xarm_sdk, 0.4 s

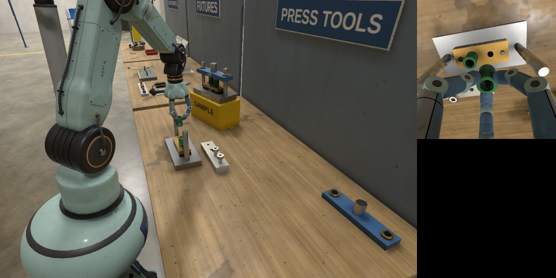R 304 326 172, 0 -1 -100, 64 77 -1, 20, tips 0 -17 146, 16 10 145, -17 9 146. Base. Camera 124 -617 608, 27 83 -50, 95 -32 -2
arm.set_servo_cartesian([303.9, 325.6, 171.8, -179.5, 0.4, 140.2])
arm.set_gripper_position(121)
arm.move_thumb(0.0, -17.2, 146.0)
arm.move_index(15.6, 9.5, 145.3)
arm.move_middle(-16.5, 9.4, 145.7)
base.move(0.0, 0.0, 0.0)

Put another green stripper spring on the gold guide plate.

arm.set_servo_cartesian([301.2, 334.0, 127.8, -179.9, 0.1, 140.2])
arm.set_gripper_position(33)
arm.move_thumb(0.0, 9.7, 130.1)
arm.move_index(-15.8, -8.5, 121.7)
arm.move_middle(15.4, -10.4, 120.8)
base.move(-0.1, 0.1, 0.0)
